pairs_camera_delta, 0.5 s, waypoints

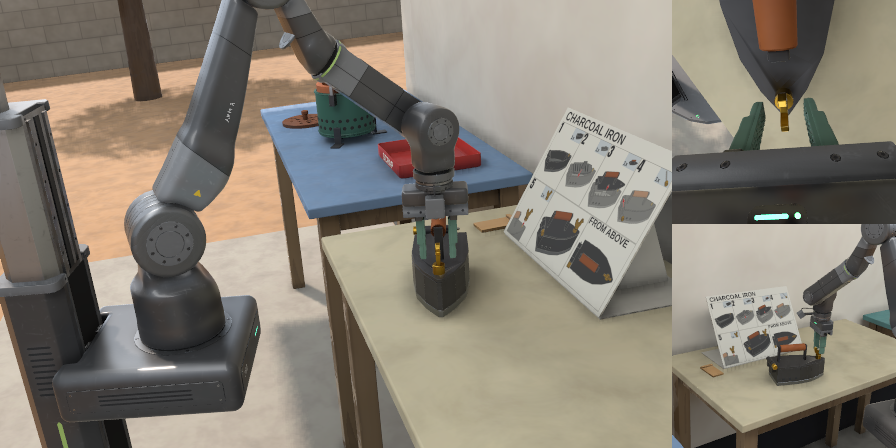R 181 47 1360, 10 93 36, 99 -5 -15, 40. Camera 1469, -10 -93 -36

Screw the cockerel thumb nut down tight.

position x=-38 y=-80 z=-37 rotation rx=-0.1 ry=-0.6 rz=-0.2
